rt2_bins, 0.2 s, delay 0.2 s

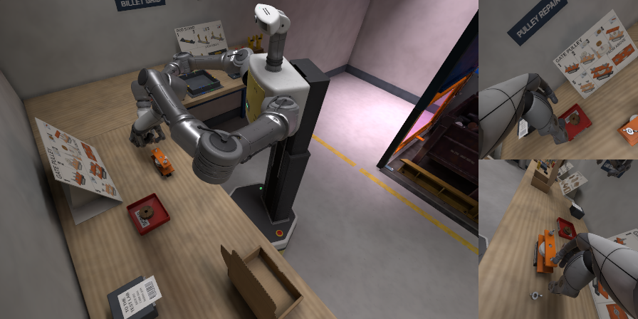R 588 -109 125, 1 0 -100, 9 100 0, 37, tips 14 22 134, 25 75 136, 7 76 135, -11 44 71. L 569 158 318, 1 0 -100, -96 -27 0, 22, tips 15 -24 122, 17 -78 124, 7 -47 80, -11 -44 71. Base. Camera 461 879 938, -22 -66 -72, -96 27 4

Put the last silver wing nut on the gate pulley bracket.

0 128 126 103 128 128 128 173 127 116 131 129 135 129 128 135 130 128 127 130 128 128 128 128 128 128 200 128 128 128 128 128 128 128 128 128 128 128 128 128 128 128
